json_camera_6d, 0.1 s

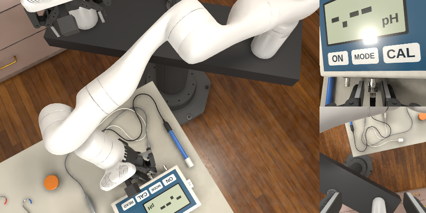R -160 -166 594, 8 34 94, -95 32 -3, 85. L -38 178 812, 51 44 74, -80 56 22, 26. Camera 880, -1 -30 -95
{"right": {"position": [-0.160, -0.166, 0.594], "rotation": [0.305, 0.887, -0.345, -0.949, 0.315, -0.029], "gripper": 0.085}, "left": {"position": [-0.038, 0.178, 0.812], "rotation": [0.316, 0.706, -0.635, -0.803, 0.555, 0.218], "gripper": 0.026}}

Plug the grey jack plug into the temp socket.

{"right": {"position": [-0.160, -0.166, 0.594], "rotation": [0.305, 0.888, -0.345, -0.949, 0.315, -0.029], "gripper": 0.085}, "left": {"position": [-0.041, 0.171, 0.804], "rotation": [0.343, 0.685, -0.643, -0.826, 0.545, 0.140], "gripper": 0.026}}
